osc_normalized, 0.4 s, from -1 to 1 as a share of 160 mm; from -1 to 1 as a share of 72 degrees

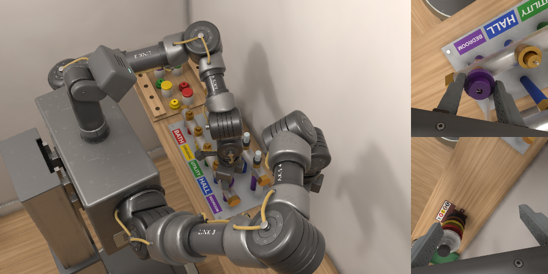R 405 -335 387, 0 0 -100, 76 65 0, 110. L 378 -78 125, 0 0 -100, 73 68 0, 41. Base. Camera -54 -722 1422, 28 51 -81, 87 -50 -1

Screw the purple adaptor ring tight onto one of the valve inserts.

[0.000, 0.000, 0.000, 0.000, 0.000, 0.000, -1.00, -0.001, -0.001, -0.026, 0.000, 0.000, 0.000, 0.44, 0.000, 0.000, 0.000]
